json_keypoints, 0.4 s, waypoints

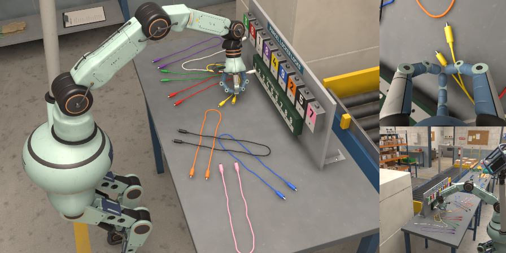R 572 13 876, -9 -43 -90, 20 88 -44, 9, tips 0 -13 132, 11 7 132, -11 6 132. Base. Camera 71 -1322 2088, 16 70 -70, 96 -28 -6
{"arm": {"points": [583.1, 64.5, 983.7, 569.2, -0.1, 882.4, 575.0, 25.7, 869.5], "thumb": [0.0, -12.5, 132.3], "index": [11.4, 6.8, 132.2], "middle": [-10.7, 6.2, 132.4]}, "base": [0.0, 0.0, 0.000]}

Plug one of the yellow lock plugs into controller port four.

{"arm": {"points": [579.0, 58.9, 967.4, 566.3, -1.5, 864.0, 570.2, 16.0, 855.2], "thumb": [0.0, -3.5, 126.6], "index": [-0.4, -0.2, 123.0], "middle": [2.2, -0.8, 123.2]}, "base": [0.1, 0.0, 0.000]}
